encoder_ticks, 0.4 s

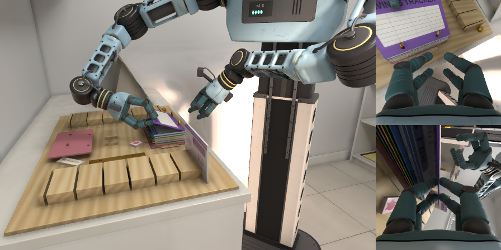R joints 51 65 -90 72 -37 91 38, 317 -292 886, -46 80 -39, -32 26 91, 0, tips 19 -7 129, 19 9 130, -19 8 131, -19 -7 131. L joints 54 0 -112 111 -161 51 -22, 175 -219 886, 6 -70 -71, -91 -34 25, 19, tips 19 18 131, 19 -18 131, -19 -18 131, -19 18 131. Torso joints 766. Base. Camera 894 213 1140, -79 -51 -34, -54 84 -2
2631,2790,1020,2865,1632,3082,2481,0,19,-7,129,19,9,130,-19,8,131,-19,-7,131,2666,2050,777,3305,211,2625,1792,19,19,18,131,19,-18,131,-19,-18,131,-19,18,131,766,0,0,2048

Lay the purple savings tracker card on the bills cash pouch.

2677,2886,1033,3032,1508,2931,2530,15,19,-15,130,19,16,130,-19,15,130,-19,-16,131,2666,2050,778,3305,211,2625,1792,20,19,18,131,19,-18,130,-19,-18,130,-19,18,130,766,0,0,2048
